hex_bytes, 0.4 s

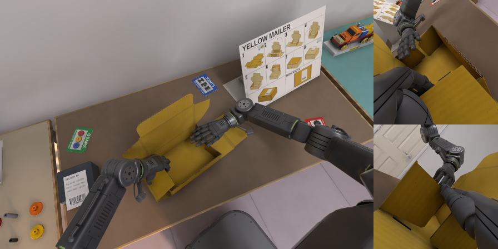R 58 776 318, -52 78 -35, -68 -63 -38, 23, tips 41 89 63, 23 121 82, 3 129 85, -15 121 82, -34 99 75. L -115 723 183, -3 100 -8, -76 -7 -64, 56, tips 15 2 104, 18 -64 105, 3 -68 104, -10 -70 102, -23 -71 91. Base. Camera 793, -2 89 46, 100 3 0

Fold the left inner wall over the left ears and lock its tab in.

7F87FB8027FF806805B1A80080080080080080080080080080080080080B7FF8017F97FC8038008008007987F98AD8167FF7B37F98017EA80E7F481780080380F80A7FF7FD7FD
